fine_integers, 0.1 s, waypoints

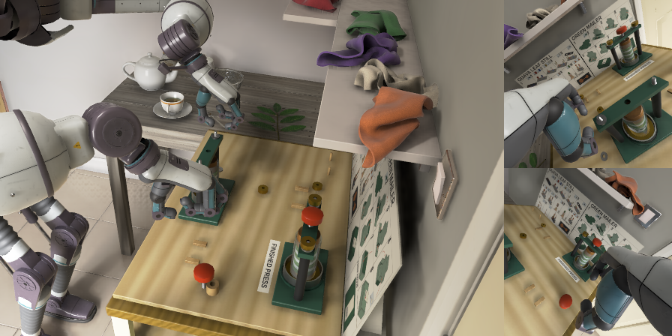R 687 -277 231, 2 1 -100, 93 37 2, 29, tips 24 24 134, 25 92 135, 8 54 93. L 624 131 194, 3 0 -100, -100 5 -3, 15, tips 24 -34 133, 26 -83 135, 9 -54 93. Base. Camera 935 -907 841, -16 80 -58, 97 24 6
68689,-27667,23065,17591,25907,338,2862,2447,2411,13382,2481,9208,13476,843,5417,9291,62431,13070,19444,-21470,22634,-384,1464,2421,-3370,13319,2568,-8309,13547,864,-5440,9302,0,0,0

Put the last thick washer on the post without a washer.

68660,-27596,23083,17587,25902,324,2861,2441,2415,13386,2482,9185,13568,845,5419,9304,62425,14666,18072,-21428,22595,-333,1525,2428,-3386,13319,2570,-8277,13541,865,-5443,9317,23,3,-1
